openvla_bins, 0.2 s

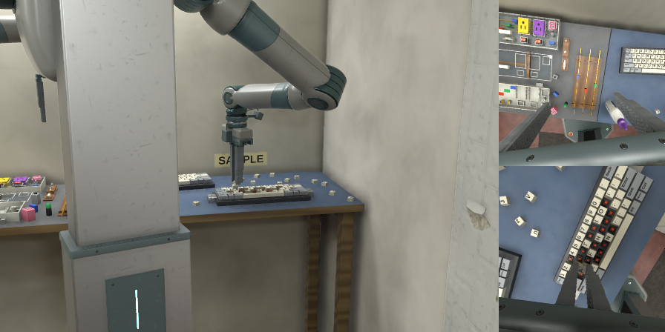R -39 39 1806, 0 97 24, 47 21 -86, 16. L -547 -150 1716, 0 97 23, 89 -10 44, 128. Base. Camera 1334, 0 -97 -24

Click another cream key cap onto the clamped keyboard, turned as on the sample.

120 133 124 128 154 134 19 128 128 128 128 128 128 255 128 128 128
